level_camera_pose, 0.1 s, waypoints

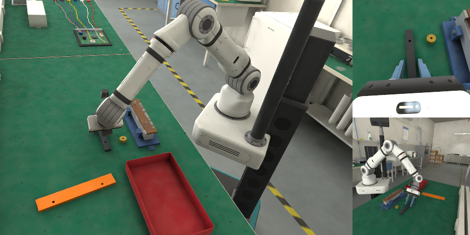R -178 673 795, -26 79 55, 91 1 42, 36. Base. Camera 689, 9 59 81, 99 -15 0
R455668449474579555591501542036 B500500500

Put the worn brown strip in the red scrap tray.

R455667449473579555591501542050
